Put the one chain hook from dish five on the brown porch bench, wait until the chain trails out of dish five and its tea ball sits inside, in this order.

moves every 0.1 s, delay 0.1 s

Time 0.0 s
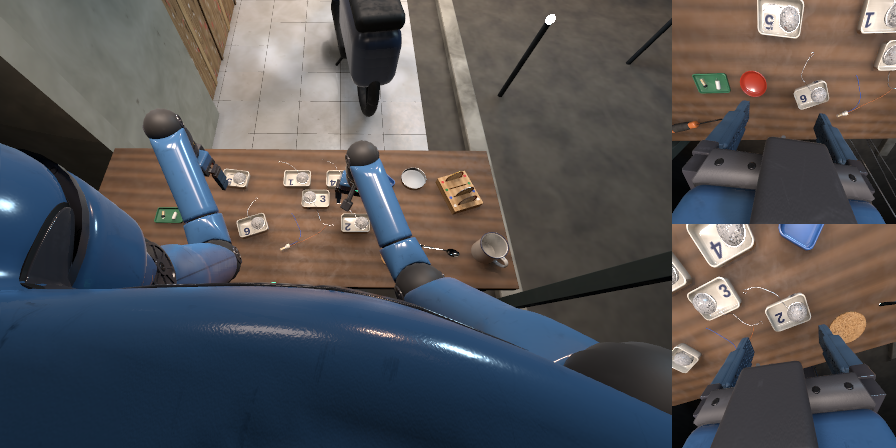C567 R518696346500600500597500477094e544641270 L409681355500600500597500477094e439645285

hold
B502502500
B509507500
B517513500
B523517500
B526521500
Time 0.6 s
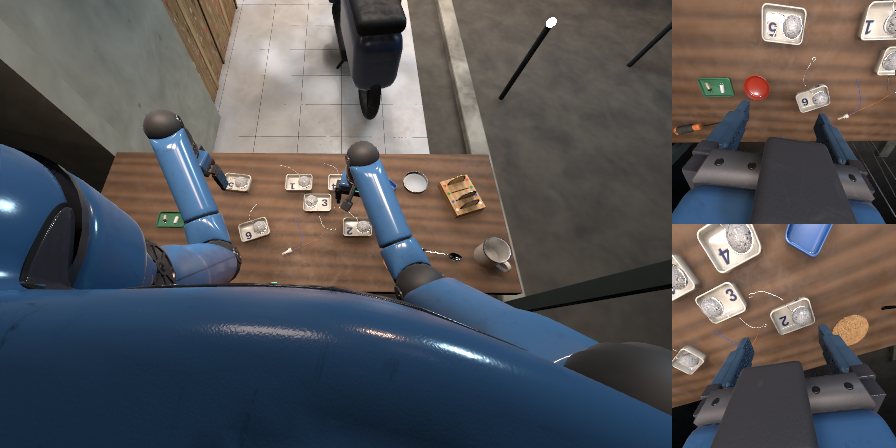C567 R517696347500600501597500477094e543641271 L409680356500600501597500477094e439645286

B528522500
B526520500
B521516500
B513511500
B506504500
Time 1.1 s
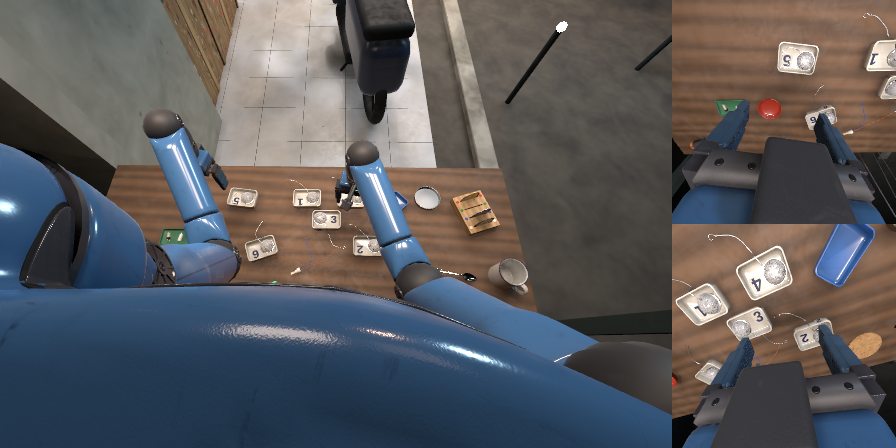C568 R518697345500600500597500477094e545641268 L409681355500600500597500477094e440645282

hold
hold
hold
hold
hold
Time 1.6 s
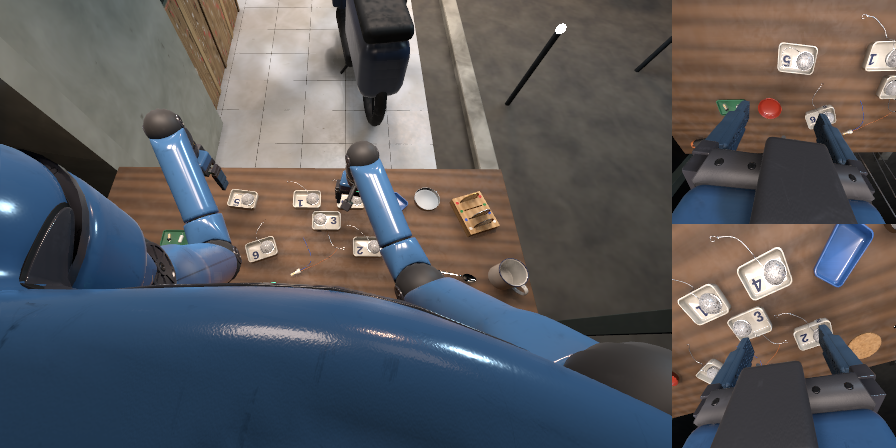C567 R518696346500600500597500477094e543641271 L409680356500600500597500477094e439645286

L500507503500500500460
L502512503500500500460
L504520505500500500460
L504529508500501500460
L504537511500501500460
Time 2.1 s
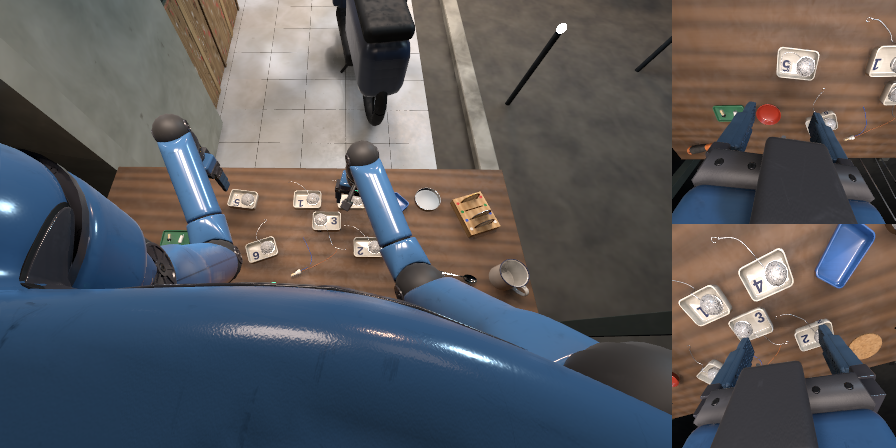C567 R518696346500600500597500477094e543641271 L410688358500600500597500477070e440645285

R500500500 L505541514500500500460
L505541514501500500460
L505536513501501500460
L504529511500501500460
L504522509501500500470
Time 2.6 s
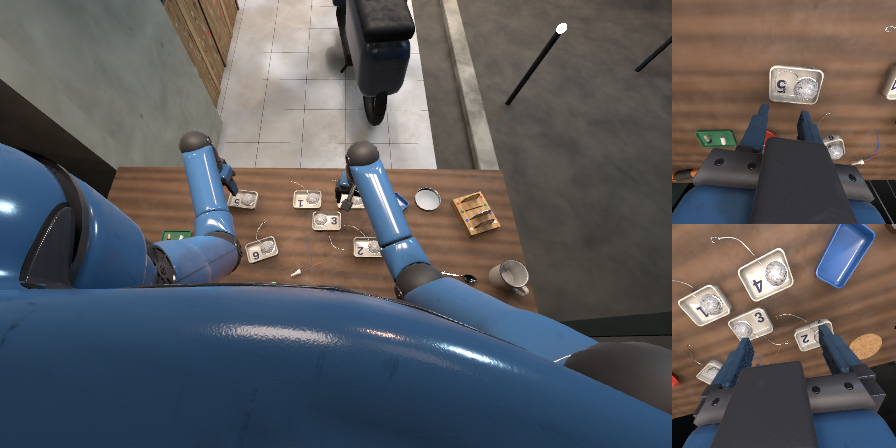C567 R518697346500600500597500477094e544641270 L413710364500600499597499476036e440643289

L503514506
L502508504
L501504503
L500501501
hold
